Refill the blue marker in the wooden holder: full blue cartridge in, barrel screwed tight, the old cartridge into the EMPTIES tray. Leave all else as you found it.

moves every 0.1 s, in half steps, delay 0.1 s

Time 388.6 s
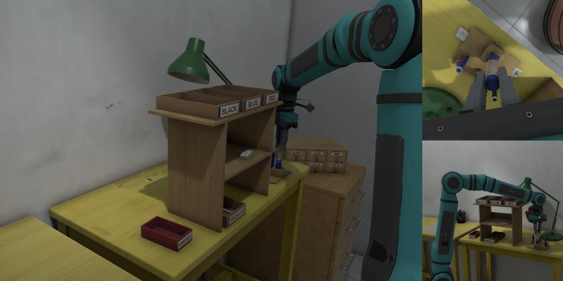C517 R559584520500600500525500403018

R499498498498546501510
R499498498498592501508
R499498498500630500500
R499498498500644500500
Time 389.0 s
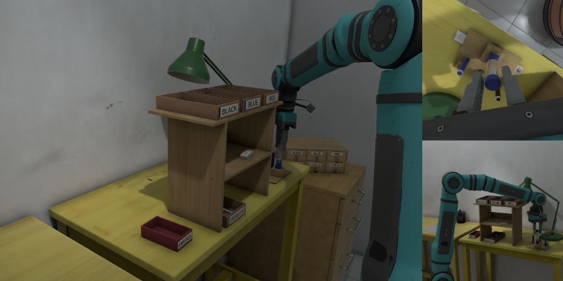C517 R558584520500600500497500400026

R499498498500650500500
R499498498500652500500
R500498500500652500500
R499498498500650500500
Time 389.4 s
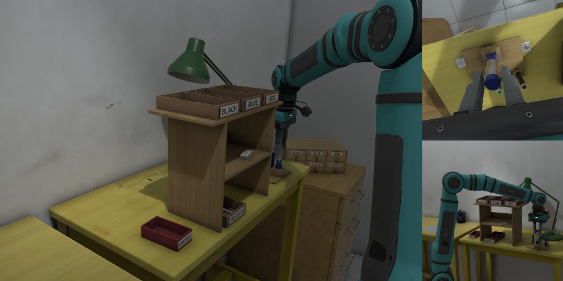C517 R558585520500600499432499426026

R501498497500650500500
R501498497500650500500
R501498497499652498500
R500498500499652498500
